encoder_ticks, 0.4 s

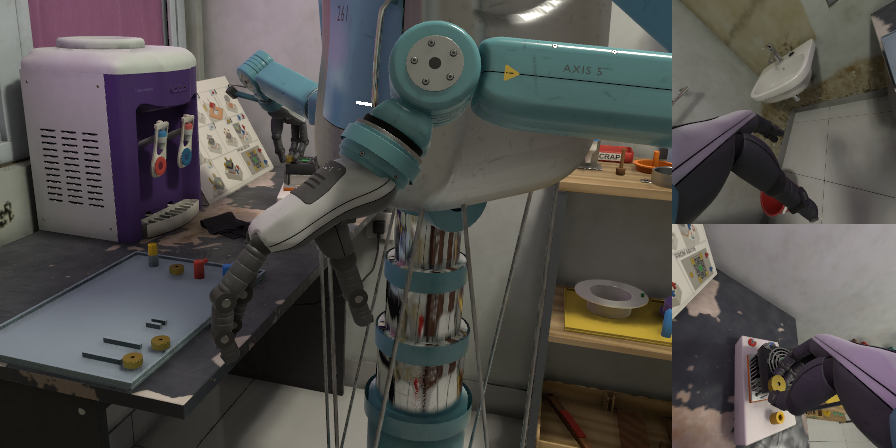R joints -10 6 74 104 -21 -102 80, -18 -615 842, 1 0 -100, -93 -37 -1, 17, tips 14 30 124, 24 63 125, 6 61 124. L joints -21 56 3 134 29 -64 38, 350 340 921, 0 0 -100, -100 0 0, 96, tips 15 12 123, 21 -106 124, 4 -106 125. Torso joints 380. Base. Camera 533 787 1163, -41 -86 -31, -90 43 2
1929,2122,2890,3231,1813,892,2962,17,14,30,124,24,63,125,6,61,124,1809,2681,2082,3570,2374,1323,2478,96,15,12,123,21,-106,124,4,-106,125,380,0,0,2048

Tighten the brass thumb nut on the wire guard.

2066,2200,2959,3099,1667,775,3116,2,18,42,121,23,57,123,6,58,123,1807,2681,2084,3570,2373,1325,2478,96,15,12,123,21,-106,124,4,-106,125,380,0,0,2048
